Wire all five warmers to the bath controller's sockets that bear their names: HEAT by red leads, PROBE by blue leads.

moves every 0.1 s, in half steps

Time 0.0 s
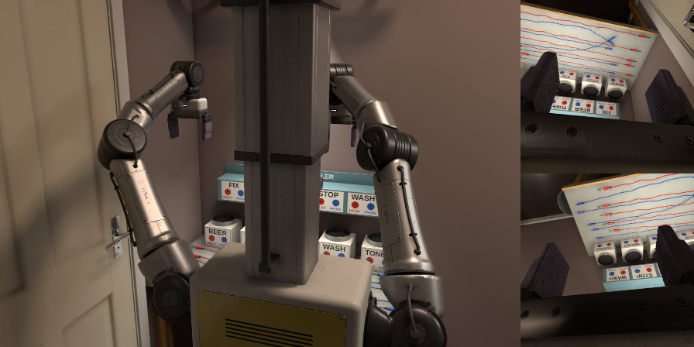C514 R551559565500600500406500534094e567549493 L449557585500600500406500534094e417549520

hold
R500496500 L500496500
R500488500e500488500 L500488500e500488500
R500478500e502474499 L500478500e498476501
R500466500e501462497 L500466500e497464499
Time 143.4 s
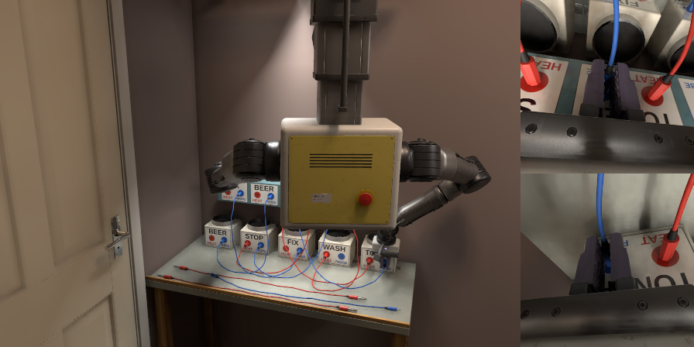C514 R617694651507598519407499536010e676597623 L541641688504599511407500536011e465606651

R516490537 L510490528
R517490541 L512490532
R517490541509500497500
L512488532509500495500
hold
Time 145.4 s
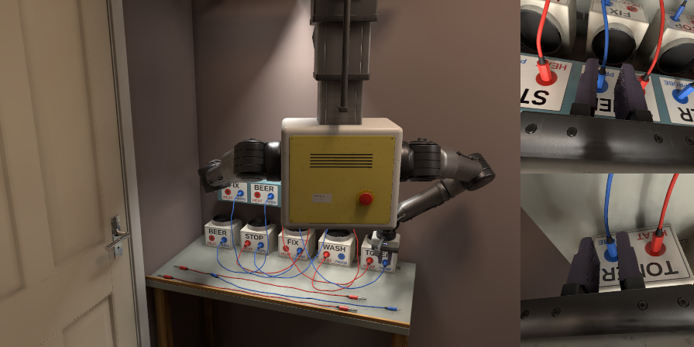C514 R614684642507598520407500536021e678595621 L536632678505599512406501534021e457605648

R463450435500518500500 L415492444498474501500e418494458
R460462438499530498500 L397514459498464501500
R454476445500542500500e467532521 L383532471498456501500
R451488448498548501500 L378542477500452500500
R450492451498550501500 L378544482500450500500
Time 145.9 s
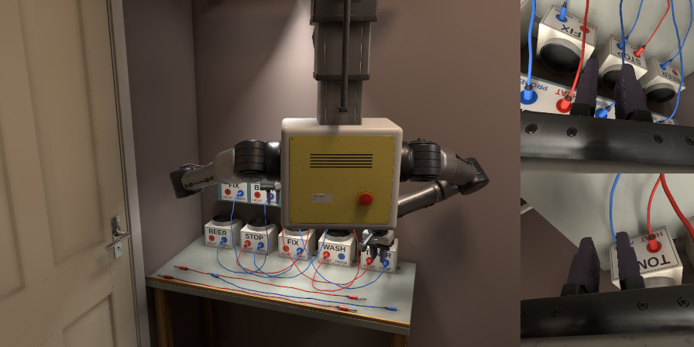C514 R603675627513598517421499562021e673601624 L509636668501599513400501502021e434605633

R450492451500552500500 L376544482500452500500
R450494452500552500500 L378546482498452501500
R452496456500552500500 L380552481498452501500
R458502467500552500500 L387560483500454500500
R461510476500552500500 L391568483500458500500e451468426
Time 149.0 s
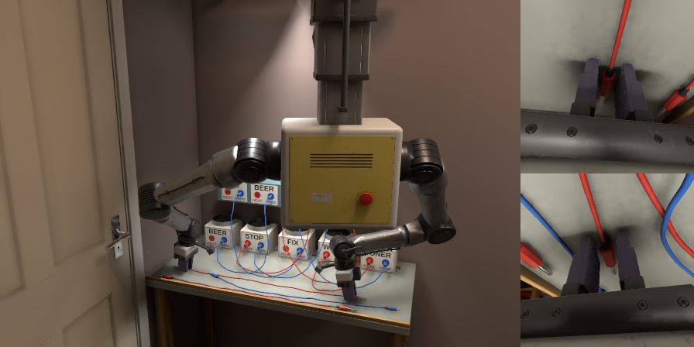C514 R577703610519598493535500594021e647639614 L425704669489599505460500408021e415611601

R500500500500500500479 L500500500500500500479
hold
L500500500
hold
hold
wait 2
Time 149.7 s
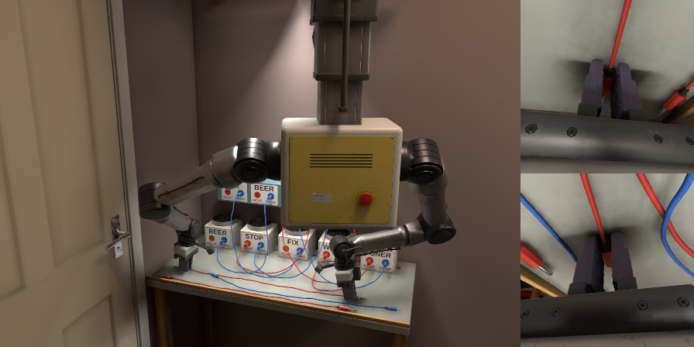C514 R577703610519598493534500594013e647639614 L425704669489599505460500408013e415611601

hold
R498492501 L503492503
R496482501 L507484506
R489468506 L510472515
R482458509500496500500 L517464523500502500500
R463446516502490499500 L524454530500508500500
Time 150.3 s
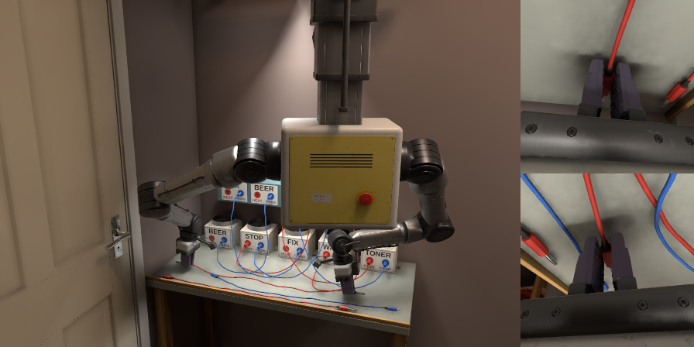C514 R575697611519598493534500594012e646638616 L427699672489599506459501409013e415609602

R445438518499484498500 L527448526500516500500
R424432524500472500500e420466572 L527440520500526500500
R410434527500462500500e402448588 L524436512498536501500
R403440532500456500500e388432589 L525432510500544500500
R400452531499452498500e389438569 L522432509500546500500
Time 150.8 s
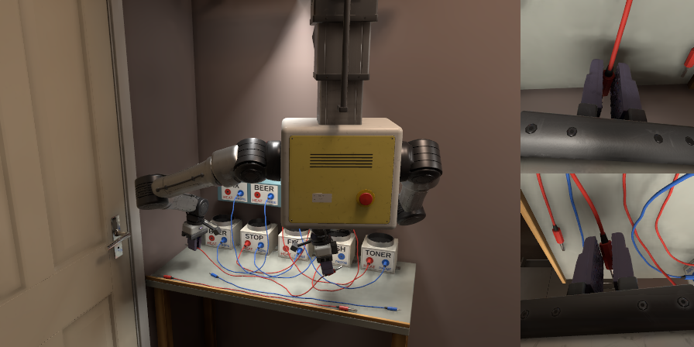C514 R555681618521598499507500600013e625628634 L434683677490599508437500423013e412603603

R401464533500446500500 L522432507500548500500
R402476534500444500500 L520430508498550501500
R405482538498444501500 L520430508500552500500
R405484538498442501500 L521430509499552498500
R405486538501442502500 L521430509500552500500
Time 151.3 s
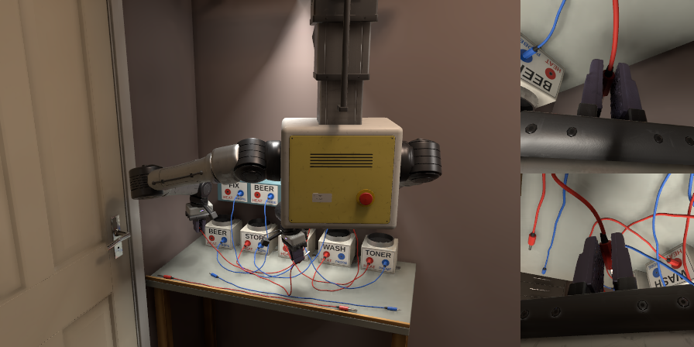C514 R532675626520598507463501593013e599616642 L439667678494599511411500454013e409595602

R410488538501442502500e423470501 L522430513500552500500
R420494543501444502500e438482495 L523432517500552500500
R429502546501446502500e449484494 L528434524498554501500
R444512551500448500500e457484495 L533436532498556501500
R458522558500450500500 L536440540500556500500
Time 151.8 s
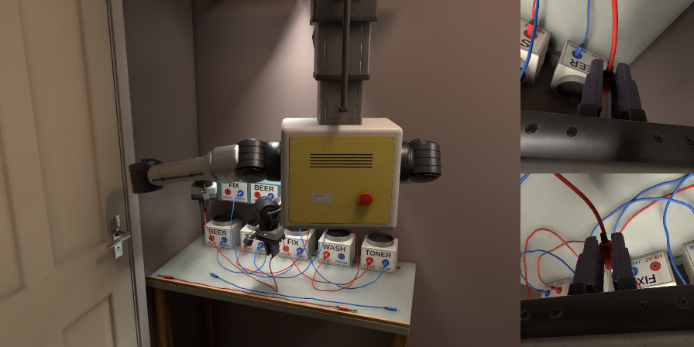C514 R511673637513598516422500563013e582610642 L446648683500599512400500501013e410591606

R474532563501458502500 L535452542500548500500
R488536566501466502500 L532464541500538500500
R505544571500478500500 L527478543500524500500
R517548575500490500500 L522492541500512500500e523502538
R530546574 L519502540
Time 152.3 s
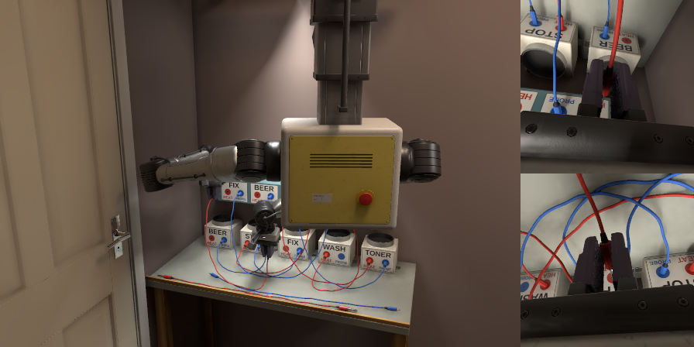C514 R507684656508598519407500536013e580610641 L454639695504599511406500535013e416593617

R535542570 L519506540
R539532564 L517510541
R539526560 L517510541
R537520552 L516510537
R531516544 L514510533
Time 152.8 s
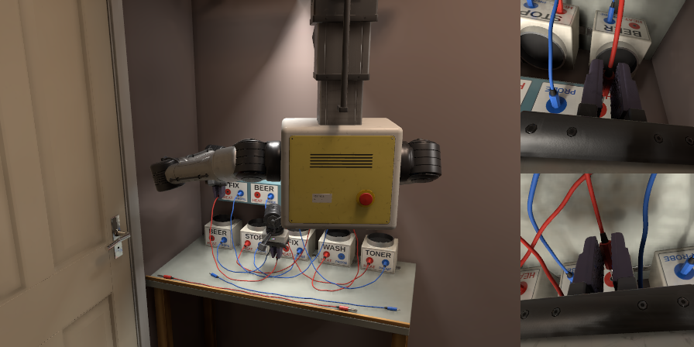C514 R517692673508598519407500536013e584613641 L459641705504599511407500536013e423595626

R525510531 L509508524
R517508522 L506504517
R508504510
L501500502
hold
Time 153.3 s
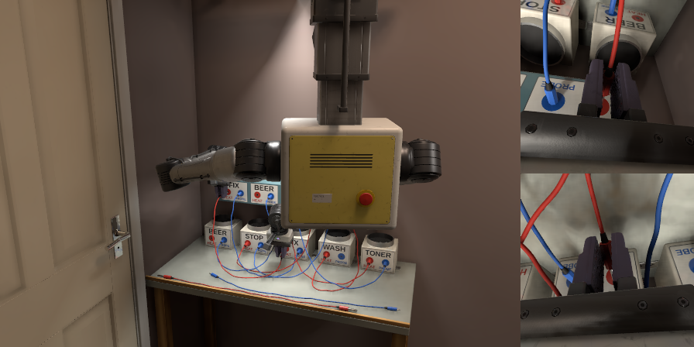C514 R521694677508598519407500536013e585613641 L460642709504599511407500536013e426596629

hold
R498510501500498500500
R497522497
R498532494
R498532494
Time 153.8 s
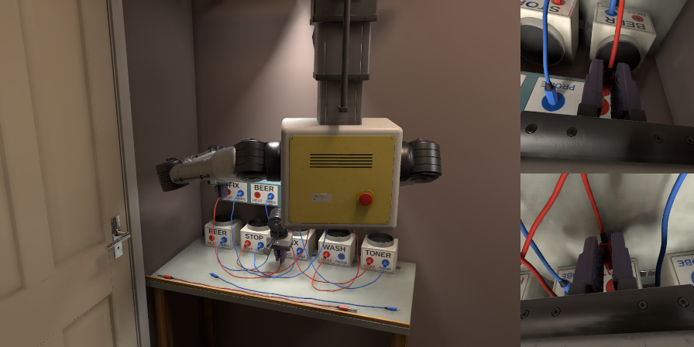C514 R520699677508598519406500535013e583615639 L460642709504599511407500536013e426596629

R499528498
R499522498
R499518498
R499514498
hold
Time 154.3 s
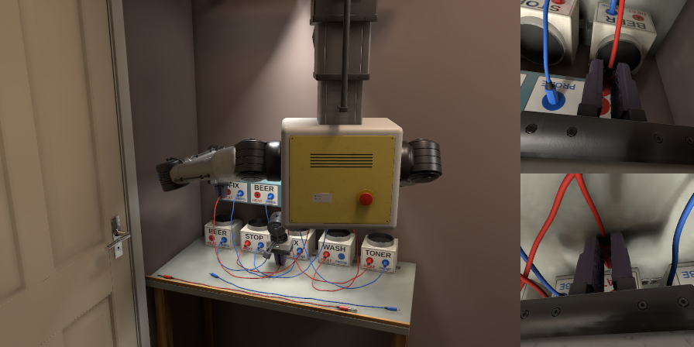C514 R520702677508598520406501535012e581618637 L461642709504599511407500536013e426596629

R499512496
hold
hold
R499510496499500503510
R499508496499500503506
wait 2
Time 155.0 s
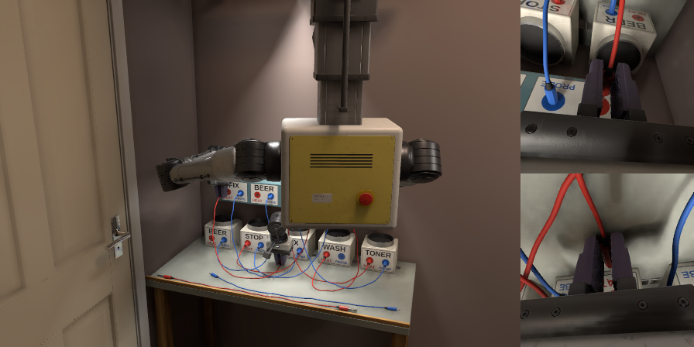C514 R520702677508598520407500535012e581618637 L460642709504599511407500536013e426596629

hold
hold
hold
R500500500
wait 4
R501500502
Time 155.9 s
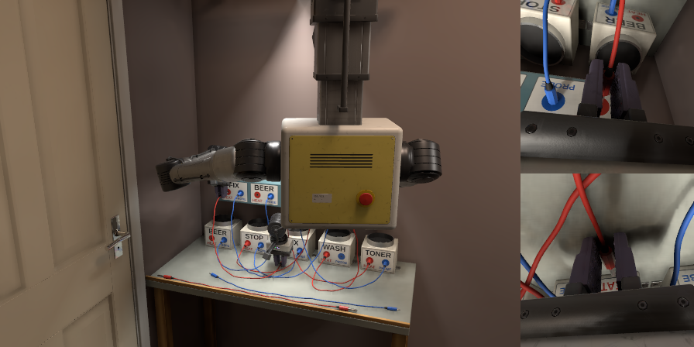C514 R520703676507598519406500535018e581618637 L460642709504599511407500536013e426596629

R501502504
R502502506
R501502504502502499500
R501500504
R501500502500500500500
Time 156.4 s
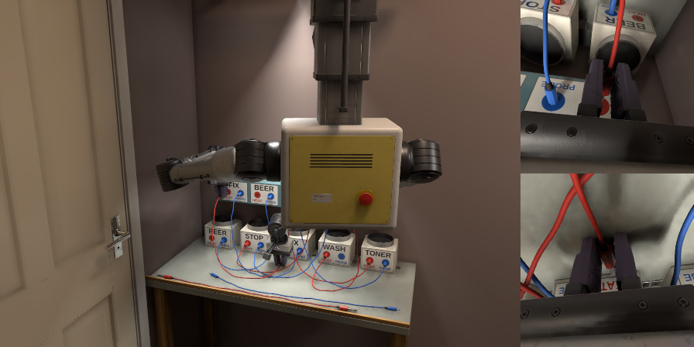C514 R520703677508598520407500536018e581618636 L460642709504599511407500536013e426596629

hold
R500500500500500500482
R500500500
hold
hold
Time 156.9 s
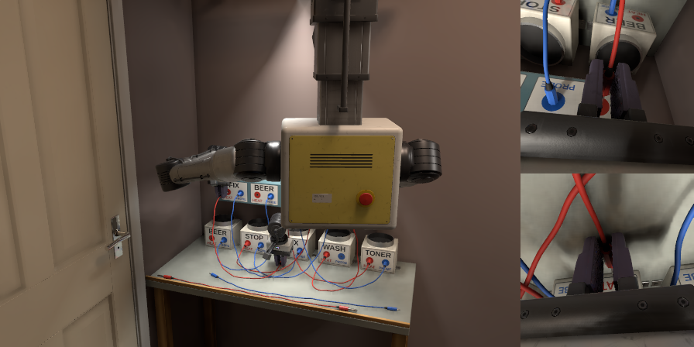C514 R520703677508598520407500536013e581618636 L460642709504599511407500536013e426596629

hold
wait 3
R500492500
R502480499
R503468501
R503462501
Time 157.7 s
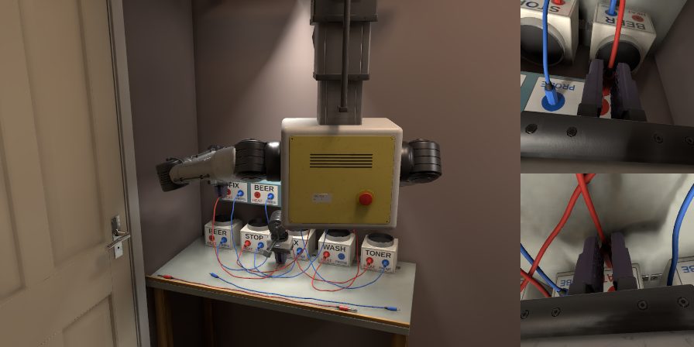C514 R521700677508598520407500536013e583616639 L460642709504599511407500536013e426596629

R500464500
R500474500
R500486500
hold
hold
hold
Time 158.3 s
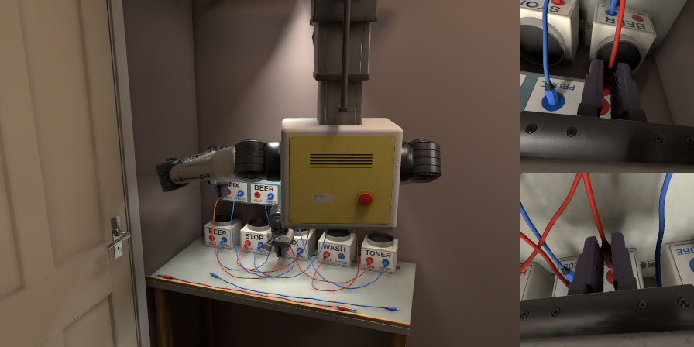C514 R521694678508598520407500536013e586613641 L460642709504599511407500536013e426596629

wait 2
R499500503 L501500502
R500500504 L501500504
R501498508 L503500507500502500500
R503500509 L503500509
R504500511 L503500509
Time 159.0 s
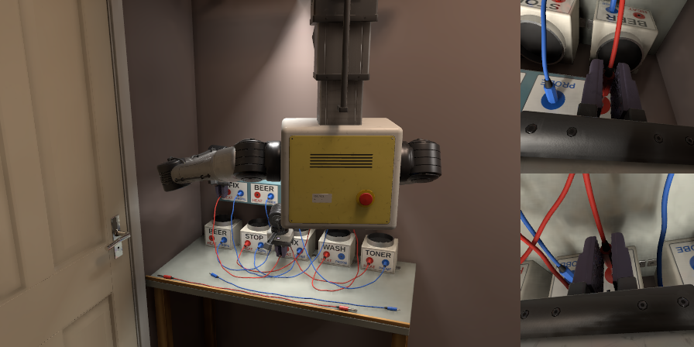C514 R521694679508598520407500536013e585613641 L461642711504599511407500536013e427596630

R504500511 L503500509
R504498511 L503500509
R504500511 L505500509
R504500511 L505500509
R504500511 L505500509
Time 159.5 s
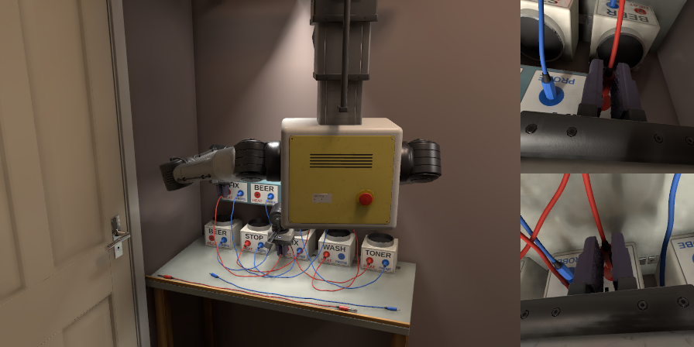C514 R522694681508598520407500536013e585613641 L462642713504599511407500536013e429596632

R506500515 L504500511
R506500517 L504500511
R506498515 L507500512502500499500
R507498514502500499500 L507500512
R509498518 L507500512
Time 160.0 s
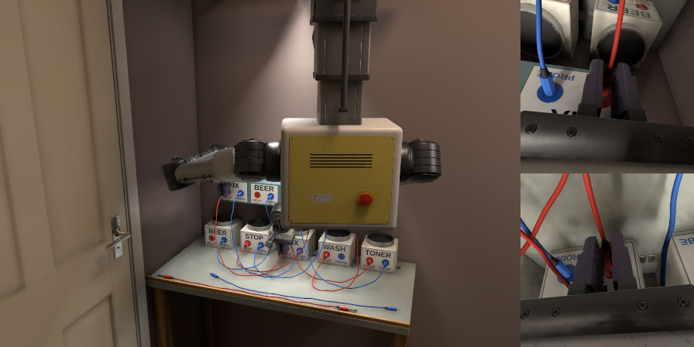C514 R522694683508598520407500536013e584613641 L462642715504599512407500536013e431597633

R510498520 L507498514
R511498524 L508498516502502499500
R514496527504500499500 L509498518
R516496530 L511498519
R516496532 L513496523504500499500
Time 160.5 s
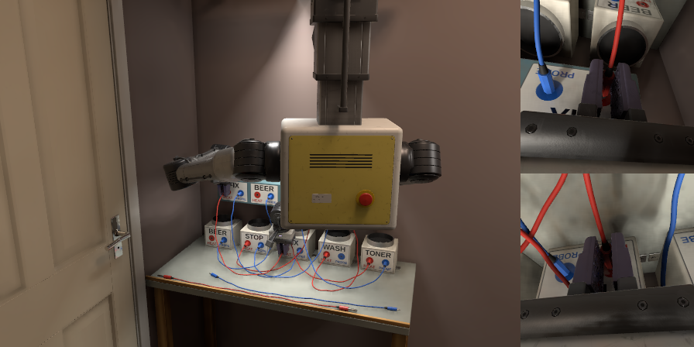C514 R523694685508598519407500536013e584612641 L463642716504599512407500536013e432597635

R516496532505502496500 L513496523
R518496532 L513496523
R519494534507502497500 L515494522505502496500
R521494535 L515494524
R522494537 L515492524
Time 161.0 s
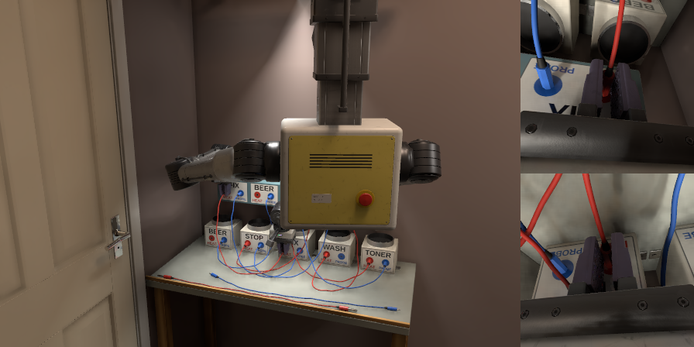C514 R524694686508598520407500536013e584612641 L463642718505599512407500536013e434597636

R524494542 L517492528506502498500
R525494544509502495500 L519490529507502497500
R528492547 L520490531
R529492549 L521490533
hold
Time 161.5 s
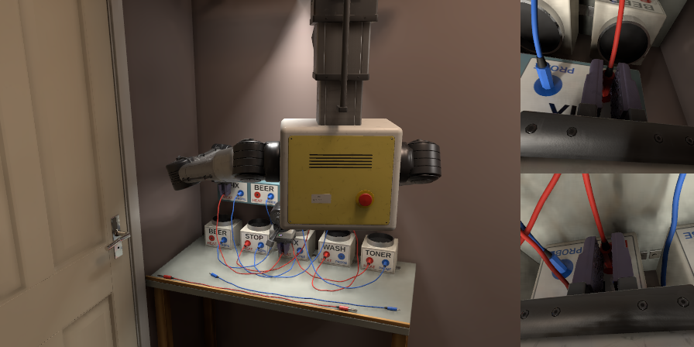C514 R524694686508598519407501536013e583612641 L464642718504599512407500536013e435597637

hold
hold
hold
hold
R514496525506500498500 L511494517506500498500
R501498504502500499510 L501498502502500499510
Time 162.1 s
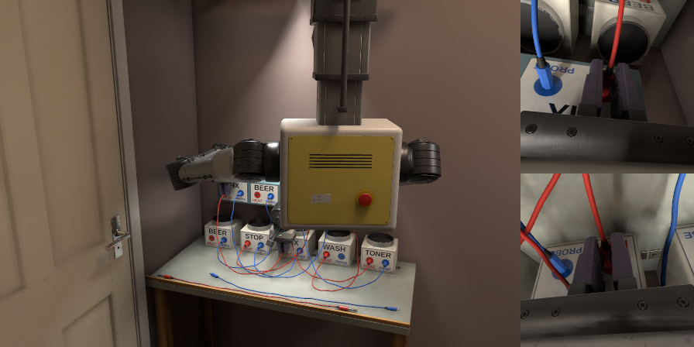C514 R524694686508598519407501536013e583612641 L464642718504599511407500536013e434597637

R498500501500500500508 L500500500502500499508
L503500501
hold
hold
hold
